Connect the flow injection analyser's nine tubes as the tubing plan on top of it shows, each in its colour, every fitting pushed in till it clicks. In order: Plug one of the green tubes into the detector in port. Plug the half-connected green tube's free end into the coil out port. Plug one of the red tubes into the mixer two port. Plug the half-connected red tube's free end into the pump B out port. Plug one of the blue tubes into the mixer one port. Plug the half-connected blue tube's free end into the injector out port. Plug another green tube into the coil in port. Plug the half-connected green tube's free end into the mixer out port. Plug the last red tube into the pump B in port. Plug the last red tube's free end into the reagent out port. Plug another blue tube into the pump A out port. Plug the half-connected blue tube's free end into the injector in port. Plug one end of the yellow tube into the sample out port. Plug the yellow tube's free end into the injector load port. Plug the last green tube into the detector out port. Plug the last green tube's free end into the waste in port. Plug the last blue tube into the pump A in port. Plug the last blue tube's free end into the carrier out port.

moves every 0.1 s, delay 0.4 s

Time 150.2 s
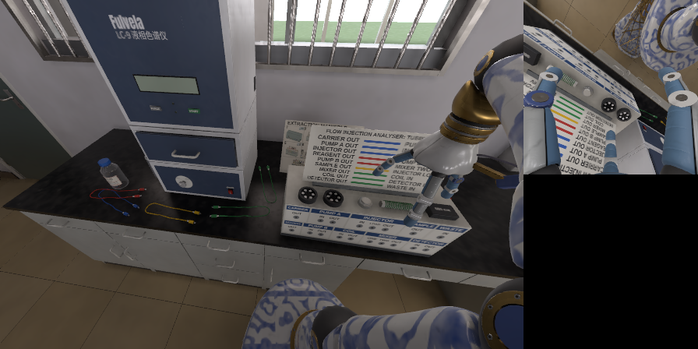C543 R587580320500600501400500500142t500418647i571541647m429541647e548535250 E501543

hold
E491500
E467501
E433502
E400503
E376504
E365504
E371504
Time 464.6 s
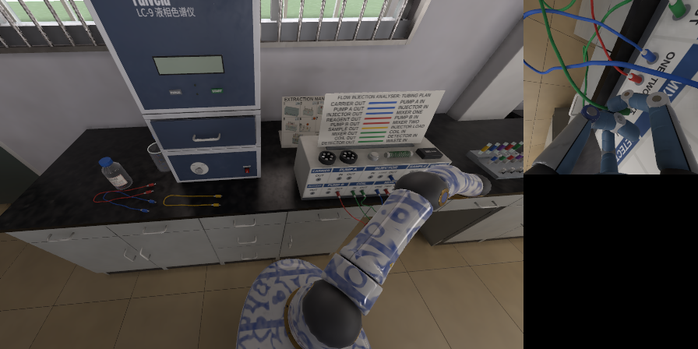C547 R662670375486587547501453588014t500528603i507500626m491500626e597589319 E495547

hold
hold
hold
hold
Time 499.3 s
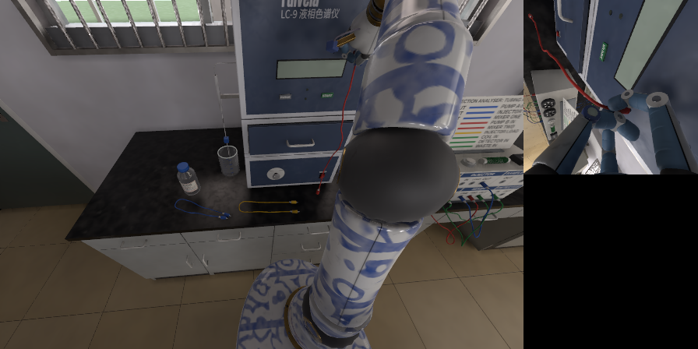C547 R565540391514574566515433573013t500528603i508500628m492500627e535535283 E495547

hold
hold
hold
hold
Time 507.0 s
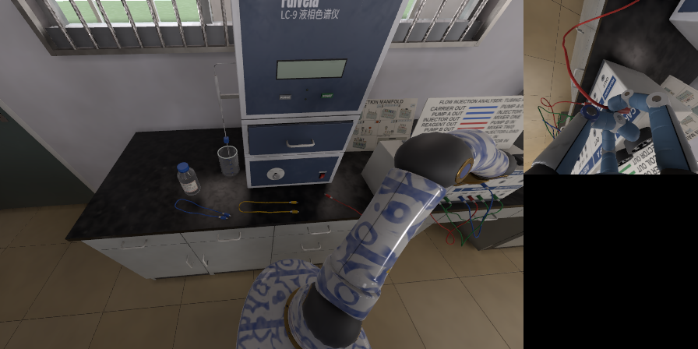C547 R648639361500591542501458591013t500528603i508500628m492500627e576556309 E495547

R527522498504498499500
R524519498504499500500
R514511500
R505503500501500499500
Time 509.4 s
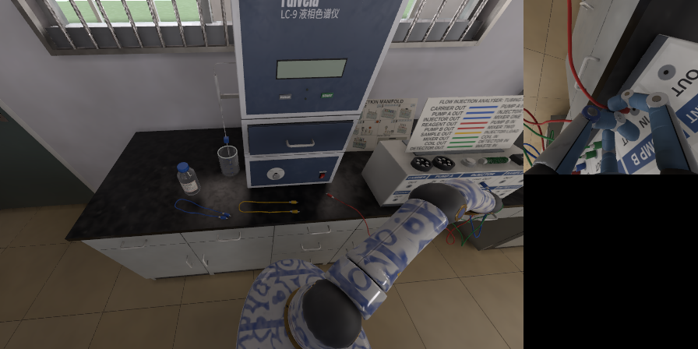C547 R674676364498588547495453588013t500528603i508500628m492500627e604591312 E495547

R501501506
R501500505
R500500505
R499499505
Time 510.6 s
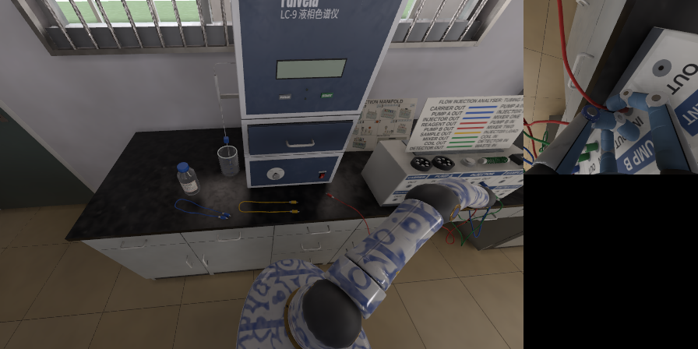C547 R674676369498589546495453588014t500528603i508498626m492498626e603594314 E495547

R497500513
R496500514
R497500514
R497500513
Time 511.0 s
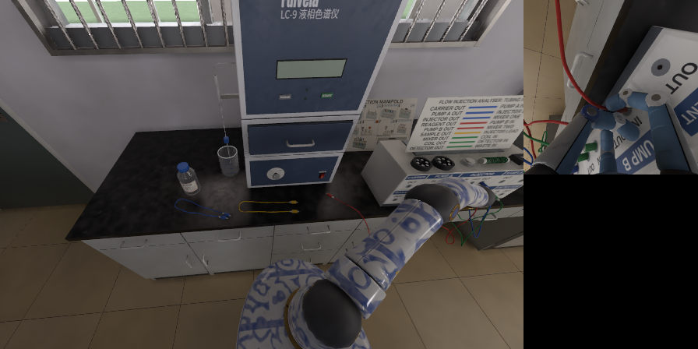C547 R674676370498589546495453588014t500528603i508497626m492497625e603594314 E495547

Rt500500499
R497500509
R499500504
R501500500t500500501
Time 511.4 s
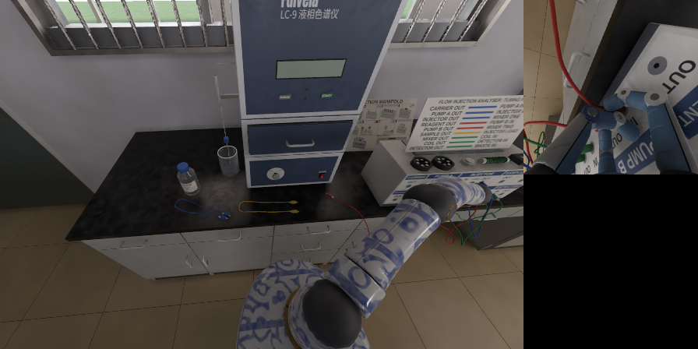C547 R673676372498589546496454588016t500528603i508495624m492494624e603595315 E495547

R501500497
R500500495
hold
hold
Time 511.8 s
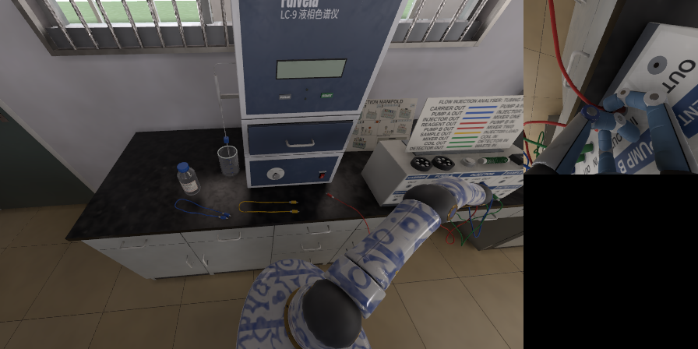C547 R674676372498588547495453588016t500528602i508494624m492494624e603595315 E495547

hold
Rt500500498i514507508m486507508
Ri513511510m487511510
R500499500i513513510m487513510
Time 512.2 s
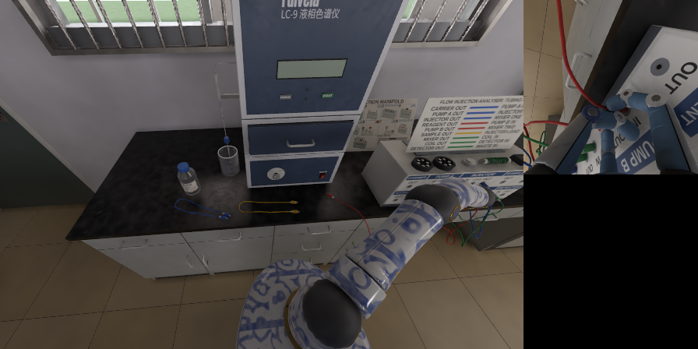C547 R674676370498588547495453588013t500528603i508499626m492498626e604594314 E495547

Rt500500501i506507507m493509507
R500500499i501501504m497504505
Ri499498504m503498504
Rt500500501i499498503m506492502
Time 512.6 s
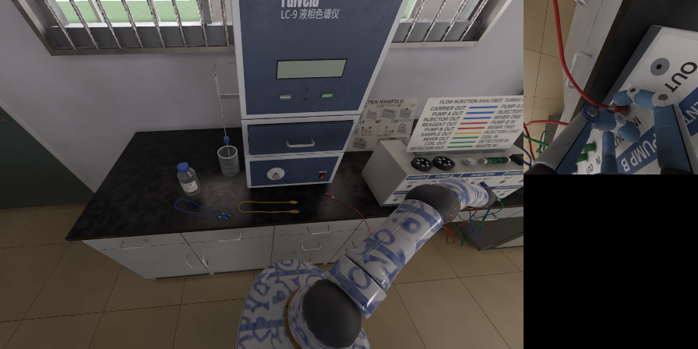C547 R674676370497588547495453588027t500528601i518506634m483506634e604594314 E495547

Rm505489502
Rm503488501
Rm498493502
Rm493501502
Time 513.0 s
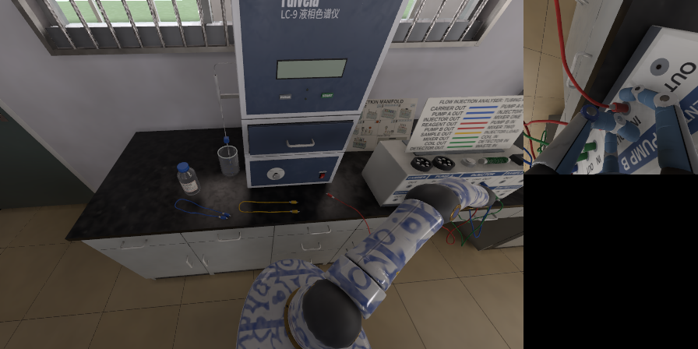C547 R674676369498588547495453588034t500528602i521510640m480512640e604594314 E495547

Rm491510501
Rm496513499
R501496500m497515498
R501489498m496513497
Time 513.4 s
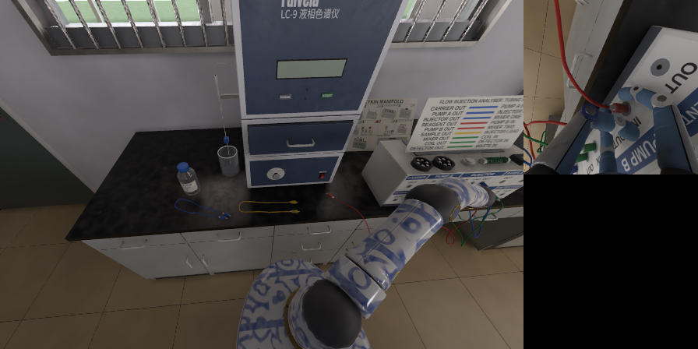C547 R674676369498588547495453588028t500528603i520509642m484500642e604594314 E495547

R500484495i499500502m498503501
R500481493i498500503m503495503
R501479492i497500503m506491502
R501479490i497500502m506493502
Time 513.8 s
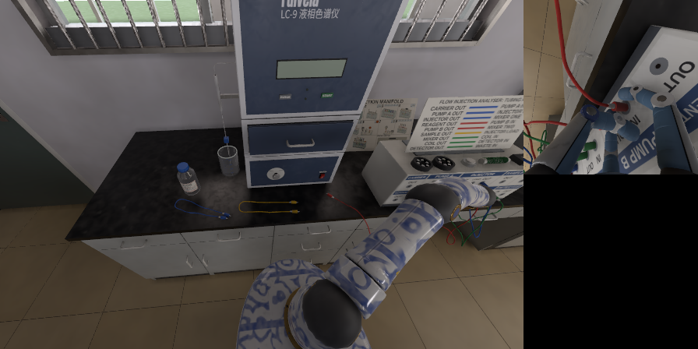C547 R674675369498588547495453588034t500528603i520509642m480514641e603593313 E495547

R500484492m502497503e496490498
R500492496e497496501
Ri499500501m500500502
hold
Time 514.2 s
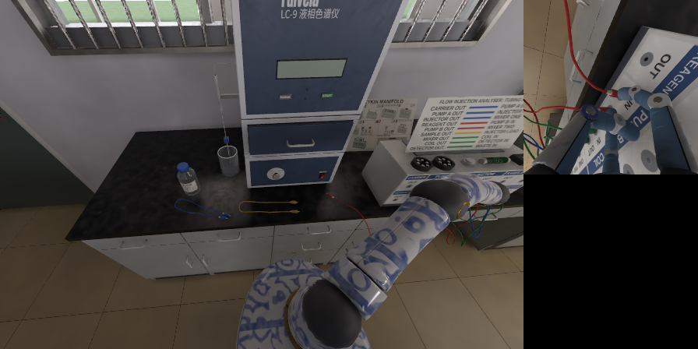C547 R674667366498588547495453588030t500528603i519509645m483511643e602588312 E495547

Rt500498503i498499499m501499499
R494500496501498500500t500474523i498499486m502499487
R486501490501496500500t500460528i499500486m501500487
R475500485501492500500
R466501482501489500500t500476509
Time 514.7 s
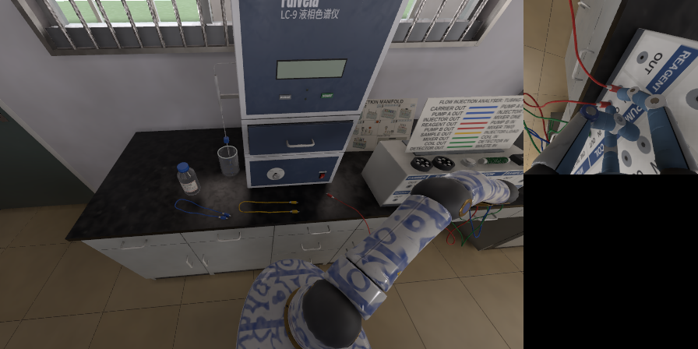C547 R674664364498588547495453588029t500528603i517509647m483509646e601586312 E495547

R459501484500487501500
R454500491500485501500
R449500499500483501500
R447500505500482501500e480483504
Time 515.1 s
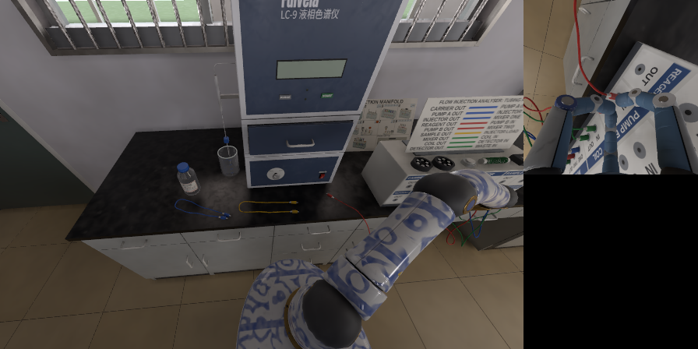C547 R668664361495588548490452587011t500493630i514508633m486508633e599580311 E495547

R447500509500482501500e480486506
R448500512500482502500e481488506
R455501512500484501500
R462503513500487501500
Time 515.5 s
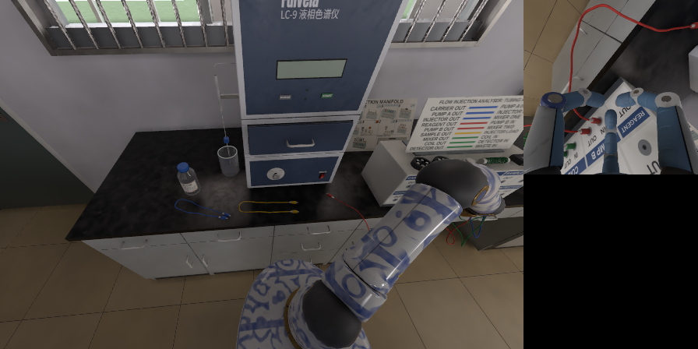C547 R649665357485587547472451583020t500482632i515509632m485509633e592568308 E495547

R468504515500490501500
R472505516500493501500
R474507517500494501500
R475508519500494501500
